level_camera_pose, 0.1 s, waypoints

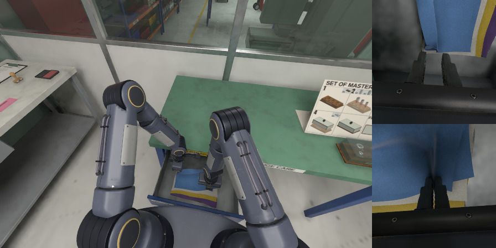R 120 873 285, 1 100 0, 98 -1 -18, 2. L -33 799 362, 0 100 0, -20 0 -98, 24. Base. Head 10 50. Camera 1586, 0 77 64, 100 0 0
R530718321501600500598499482002 L492700340500600500480500402024 B500500500 E500500

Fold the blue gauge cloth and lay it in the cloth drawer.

R531718323501600500599499484004 L492700340500600500482500402024 E499501
